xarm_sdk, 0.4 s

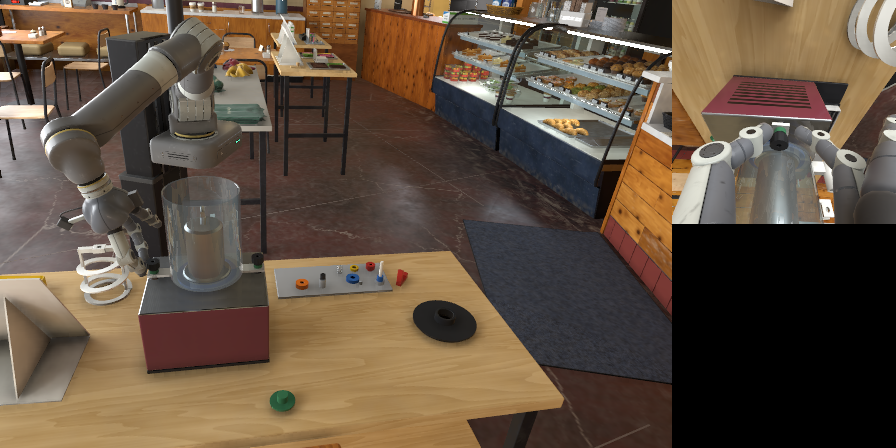R 229 -598 205, 29 15 -95, -43 90 2, 29, tips 0 -28 176, 30 124 157, 0 25 178, -30 124 157. Base. Camera 802 -1383 787, -16 87 -47, 97 22 6
arm.set_servo_cartesian([228.7, -597.6, 204.9, 179.0, 19.0, -154.9])
arm.set_gripper_position(163)
arm.move_thumb(0.0, -27.6, 175.7)
arm.move_index(30.3, 124.5, 157.2)
arm.move_middle(0.0, 24.9, 177.6)
arm.move_ring(-30.3, 124.2, 157.3)
base.move(0.0, 0.0, 0.0)

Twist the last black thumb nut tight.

arm.set_servo_cartesian([242.4, -595.8, 205.2, 179.2, 17.4, -134.9])
arm.set_gripper_position(162)
arm.move_thumb(0.0, -27.3, 175.5)
arm.move_index(30.3, 124.7, 157.4)
arm.move_middle(0.0, 24.4, 177.3)
